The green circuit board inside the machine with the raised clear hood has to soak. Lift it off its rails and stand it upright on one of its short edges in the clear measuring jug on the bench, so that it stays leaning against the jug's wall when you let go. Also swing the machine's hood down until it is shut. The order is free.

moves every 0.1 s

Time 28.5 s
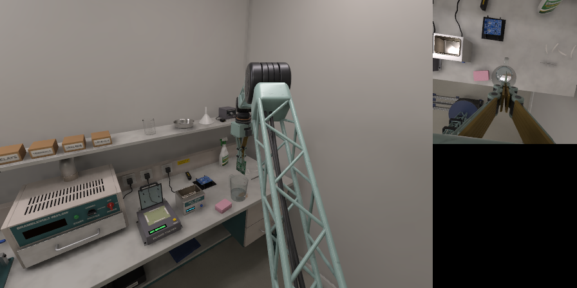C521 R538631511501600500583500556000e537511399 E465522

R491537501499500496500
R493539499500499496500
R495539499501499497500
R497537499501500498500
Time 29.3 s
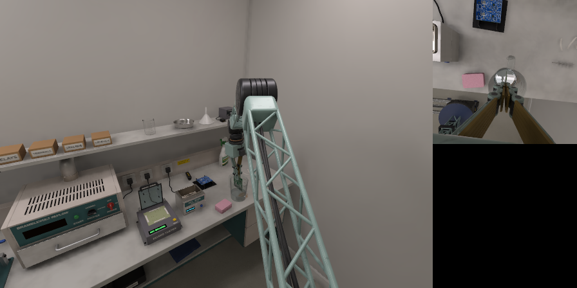C522 R534663511508600500582493556000e531522407 E465522

R498533498501500499500
R498528499502499499500
R498520499
R499514499
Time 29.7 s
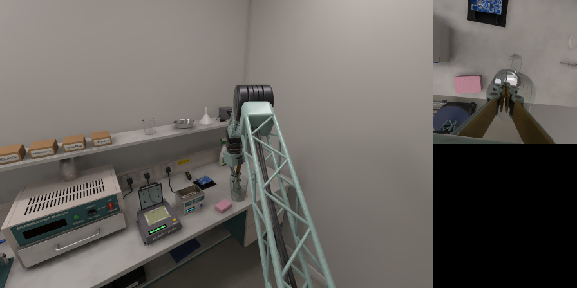C522 R533675510510600502582491556000e530526409 E465522

R500509500
R500508500
R500507500
R500505500
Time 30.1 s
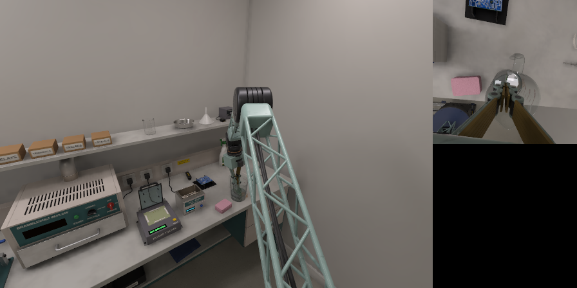C522 R533679510510600502582491556000e530528411 E465522

R500503500
hold
hold
R500500500
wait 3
R500500500500500500510
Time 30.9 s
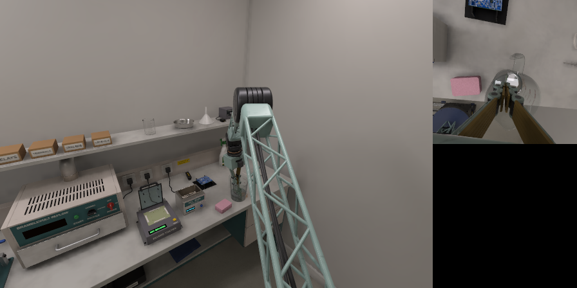C522 R533679510510600502582491556000e530528411 E465522

R500500500500500500507
hold
hold
R500498500
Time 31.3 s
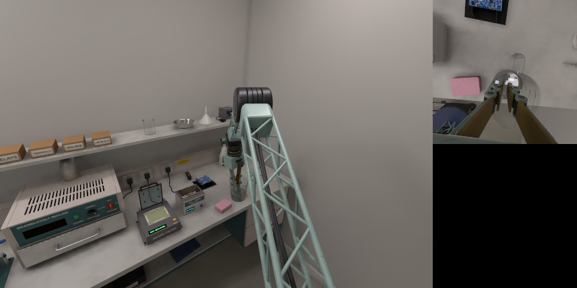C522 R533679510510600502582491556013e530528411 E465522

R499492500
R498485500
R497477500
R498471500
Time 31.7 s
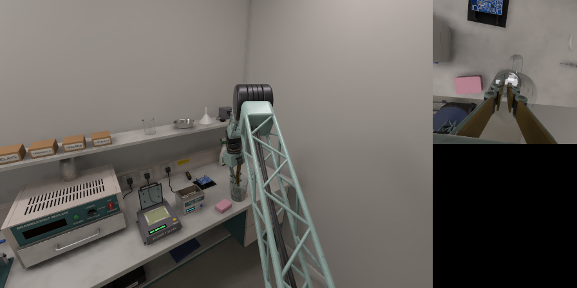C522 R533673510510600502582491556013e529525409 E465522

R499462500
R500455500
R500448500
R500446499
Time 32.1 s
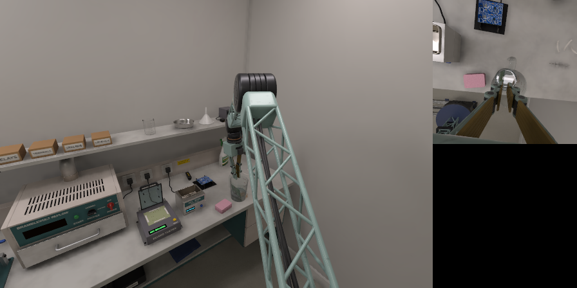C522 R532655510509600503582490556013e530516403 E465522

R498445499499500499500
R496444498500499499500
R493446497501498498500
R492445496502497497500
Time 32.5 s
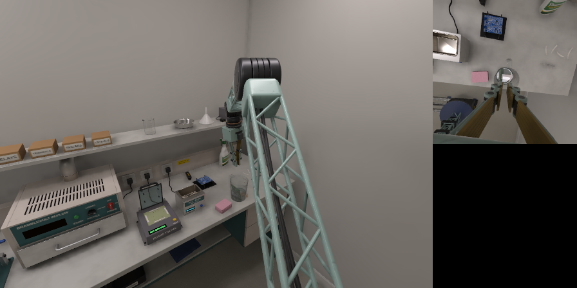C522 R531631509511599504581489557013e528506395 E465522

R489446496503497497500
R486447494503496497500
R484447493504495496500
R482447492505494496500
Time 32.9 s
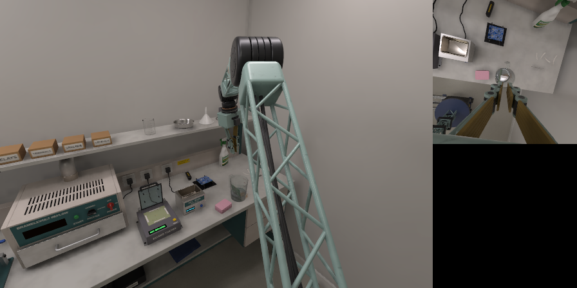C522 R525608507515598511577482561013e524494384 E465522

R482448492505494495500
R481448492505494495500
R481449493505495496500
R482448491505495496500
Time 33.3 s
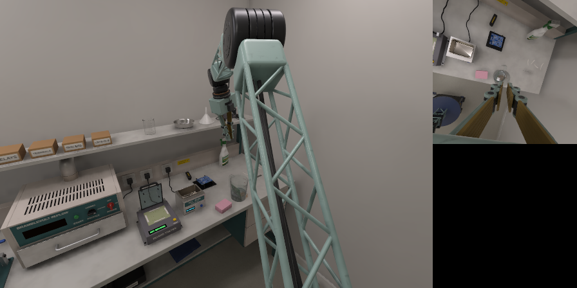C522 R517586503519596521570472566013e520483371 E465522

R482448492505494496500
R481449493505494496500
R482449492506495496500
R482447492506495495500
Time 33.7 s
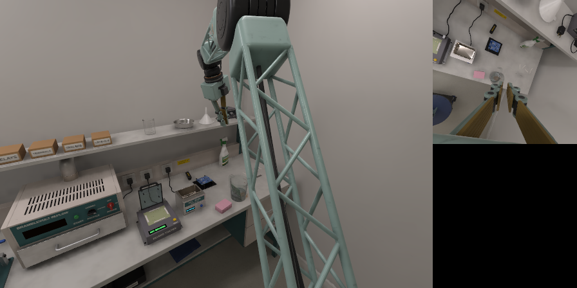C522 R510564500523593530562462569013e516475359 E465522

R481447492506494495500
R481449493505494496500
R482448492505494496500
R481448493506494496500
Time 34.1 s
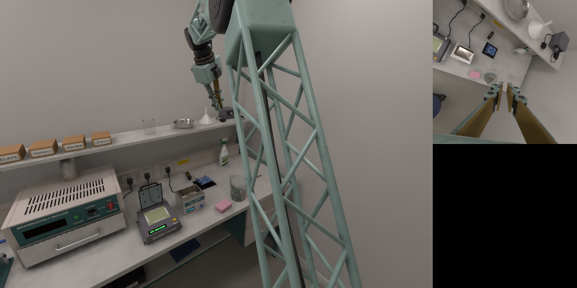C522 R502541497525588540554453570013e513469349 E465522

R481448493506494496500
R482449492506495496500
R482449493506495496500
R481448492506494495500
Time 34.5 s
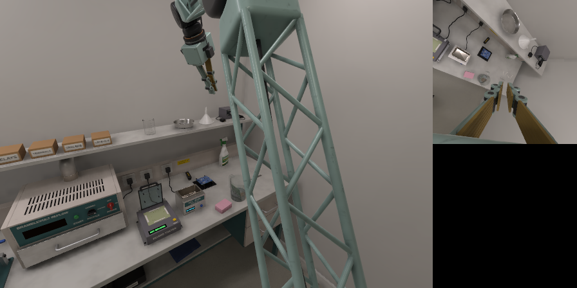C522 R494519493526583549545444570013e511465341 E465522

R482448493506494495500
R481448493506494496500
R481449493506494496500
R482451493506495496500
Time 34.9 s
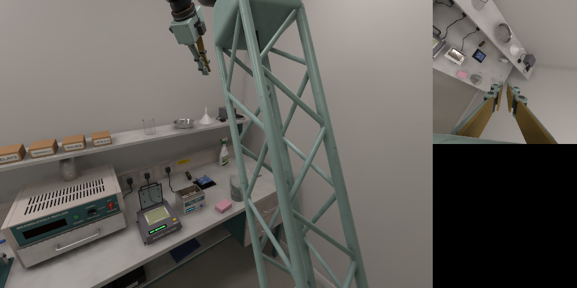C522 R486497490527577558535436569013e508463336 E465522

R484455494506495496500
R486462496505496497500
R489469496504497497500
R492479498503498498500
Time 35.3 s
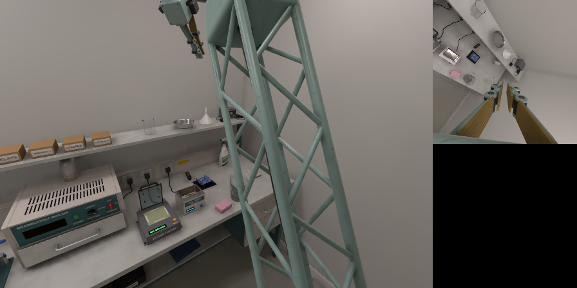C522 R480480487526572565528430566013e505463334 E465522

R496491500
hold
hold
hold
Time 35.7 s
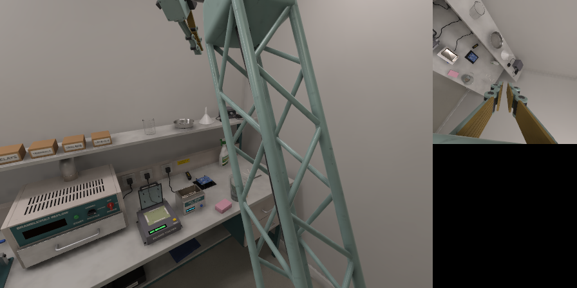C522 R479478487527571566527429565013e505463333 E465522

R500498499
R500494500e501492498
R500486500e501484498
R501478500e501478499
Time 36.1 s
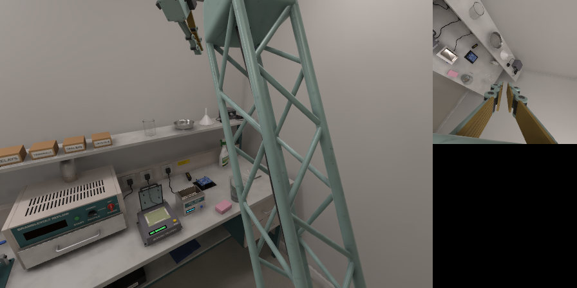C522 R479478487527570566527429565013e505463333 E465522

R500473500500499500500e500478501
R500473500e499479502
R500476500e499480502
R500479500e499480500
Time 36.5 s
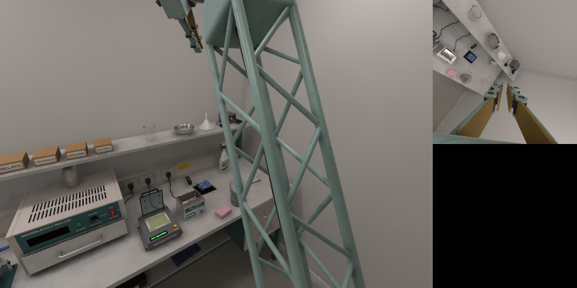C522 R479475487526571566526429566013e505463334 E465522

R500482501e500480499
R500482500e500480499
R500484500e501479498
R500490500e501481497
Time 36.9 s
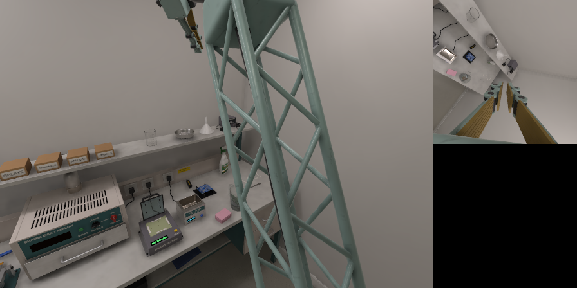C522 R479476487526570566526429565013e505463334 E465522

R500497500
hold
hold
hold
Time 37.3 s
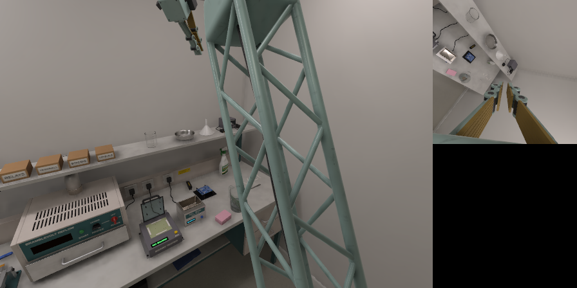C522 R479478487526570566526429565013e505462333 E465522

hold
B500501501
B500504503
B500508505
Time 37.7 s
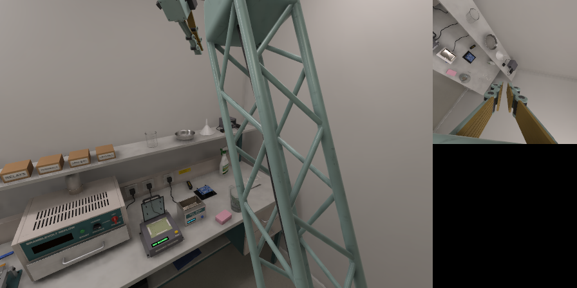C522 R479478487526570566526429565013e505463333 E465522

B500513508
B501518511
B501522513
B501526516
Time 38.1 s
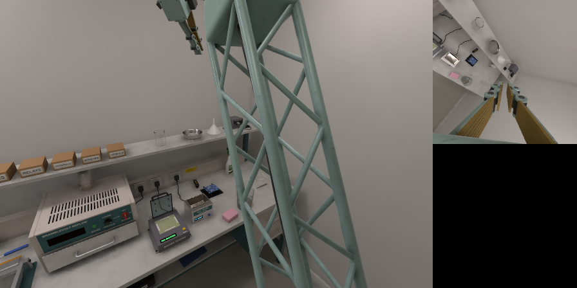C522 R479478487526570566526429565013e505462333 E465522

B501530519
B502535521
B503539523
B504543525
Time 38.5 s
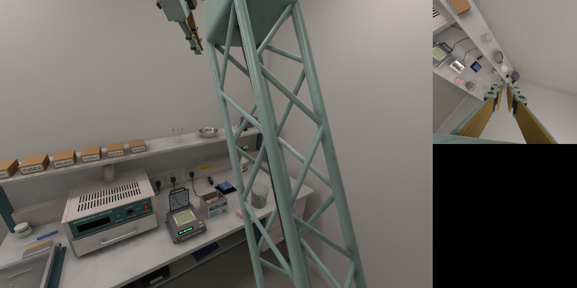C522 R479477487526570566526429565013e505462333 E465522

B505546528
B506550530
B508554532
B510557533
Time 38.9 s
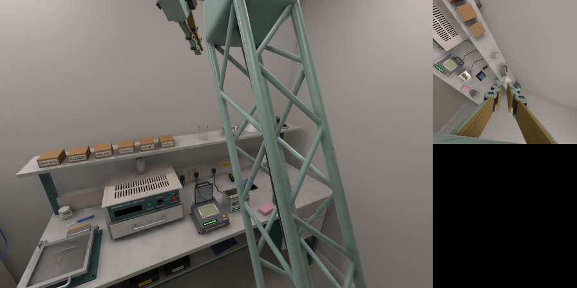C522 R479477487526570566526429565013e505463333 E465522

B512560535
B514562536
B516565538
B518567539
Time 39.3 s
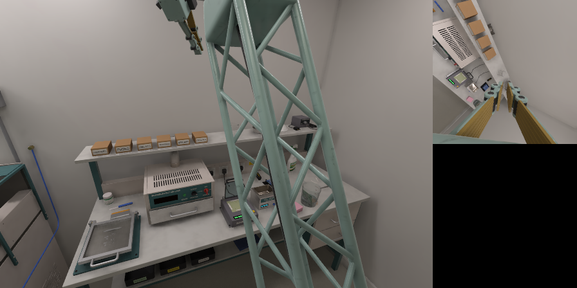C522 R479478487526570566526429565013e505463333 E465522

B521568540
B524569541
B527570542
B529570542
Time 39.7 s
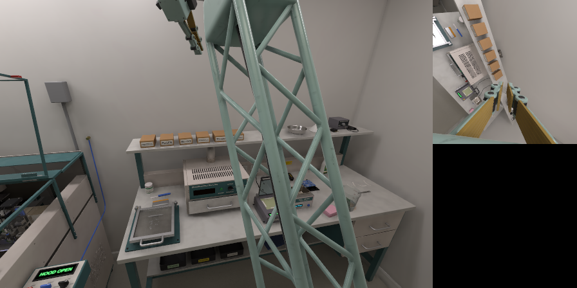C522 R479477487526570566526429565013e505463333 E465522

B531570542
B534570543
B536569543
B538567542
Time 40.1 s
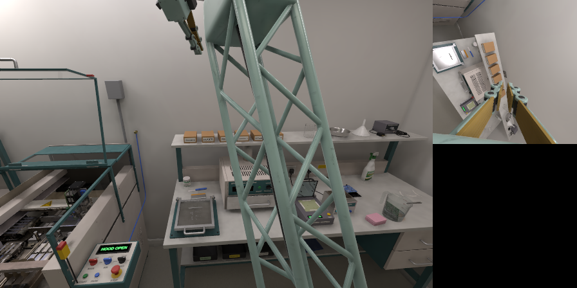C522 R479478487527570566526429565013e505463333 E465522

B540565542
B541563542
B542560541
B543557540
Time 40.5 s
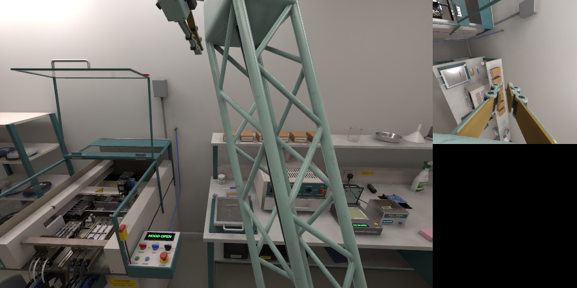C522 R479477487527570566526429565013e505463333 E465522

B543554539
B543551537
B542548536
B542544535
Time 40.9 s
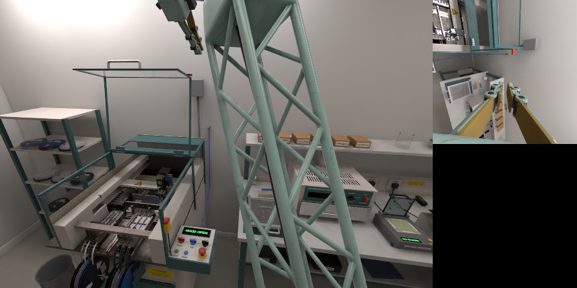C522 R479477487527570566526429565013e505463333 E465522

B541540533
B539537531
B537534530
B535531528
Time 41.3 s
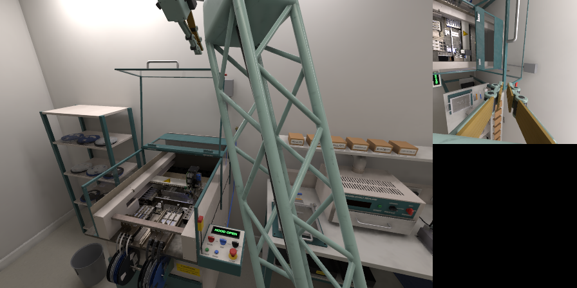C522 R479477487527570566526429565013e505463333 E465522

B532527525
B530524523
B527521521
B524518518
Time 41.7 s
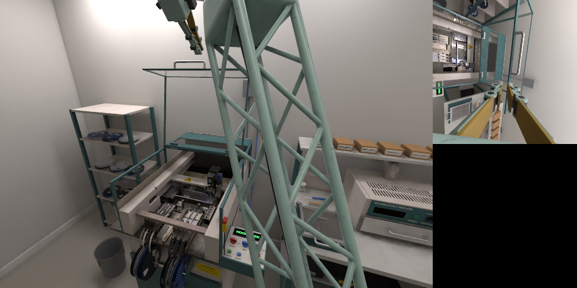C522 R479477487527570566526429565013e505463333 E465522

B521515515
B517512513
B514509511
B510507508
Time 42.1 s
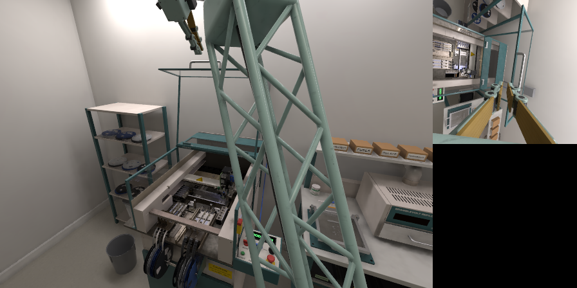C522 R479477487527570566526429565013e505463333 E465522

B507505505
hold
hold
hold
